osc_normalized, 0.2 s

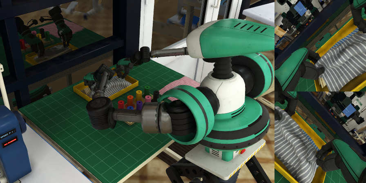R 699 -82 846, 17 0 -99, 95 26 16, 0, tips 14 41 123, 23 53 125, 6 53 124, -10 43 56, -22 42 51. L 696 108 847, 17 0 -99, -98 10 -17, 0, tips 16 -41 123, 24 -57 125, 5 -56 125, -10 -43 56, -22 -41 51. Base. Camera -408 889 1764, 58 -58 -57, -68 -73 4

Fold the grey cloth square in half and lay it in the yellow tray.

[0.005, 0.000, 0.002, 0.000, 0.000, 0.000, 1.00, -0.002, -0.026, 0.010, 0.000, 0.015, 0.002, -0.003, 0.019, 0.007, 0.000, -0.004, 0.007, 0.000, 0.000, 0.000, 0.003, 0.001, 0.002, 0.000, 0.000, 0.000, 1.00, -0.003, 0.034, 0.013, 0.004, -0.028, 0.011, 0.004, -0.025, 0.009, 0.000, 0.000, 0.000, 0.000, 0.000, 0.000, 0.000, 0.000, 0.000]
